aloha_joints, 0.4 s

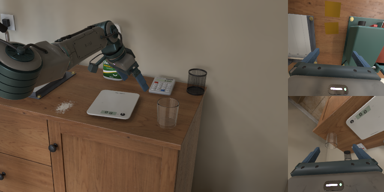R joints 1 63 87 43 -65 35, 543 -712 987, 41 -34 -85, 56 83 -6, 110. L joints 44 0 63 0 -107 0, 724 239 955, 0 0 -100, 0 100 0, 110. Torso joints 859. Camera -428 -1066 1444, 85 28 -44, 33 -94 4
[0.775, 0.001, 1.092, 0.000, -1.865, -0.001, 1.00, 0.025, 1.104, 1.521, 0.743, -1.128, 0.614, 1.00, 0.859]

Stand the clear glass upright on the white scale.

[0.774, 0.001, 1.093, 0.000, -1.866, -0.001, 1.00, 0.239, 0.914, 1.208, 0.451, -0.935, 0.649, 1.00, 0.859]
